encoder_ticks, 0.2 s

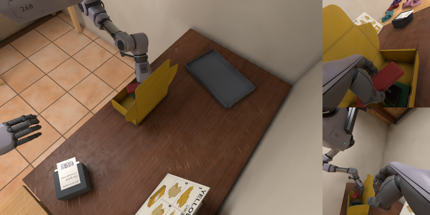R joints -6 58 110 139 -77 -58, 323 -245 1147, -29 71 -64, 31 70 64, 40, tips 15 19 125, 23 75 126, 5 74 125, -13 74 122, -34 75 109. L joints -36 -4 128 14 -60 -30, 263 216 909, 0 0 -100, -92 39 0, 43, tips 14 -15 124, 23 -73 126, 5 -72 125, -13 -71 122, -32 -68 109. Torso joints 693. Base. Camera 781 -90 1769, -37 32 -87, 59 80 5
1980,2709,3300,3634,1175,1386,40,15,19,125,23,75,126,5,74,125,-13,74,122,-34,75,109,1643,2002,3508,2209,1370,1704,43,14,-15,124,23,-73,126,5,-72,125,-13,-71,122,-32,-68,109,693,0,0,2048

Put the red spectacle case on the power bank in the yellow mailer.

1980,2709,3300,3634,1176,1386,40,15,19,125,23,75,126,5,74,125,-13,74,122,-34,76,109,1659,2009,3465,2216,1397,1702,28,15,-38,120,22,-63,124,5,-65,123,-13,-67,121,-32,-68,109,693,0,0,2048
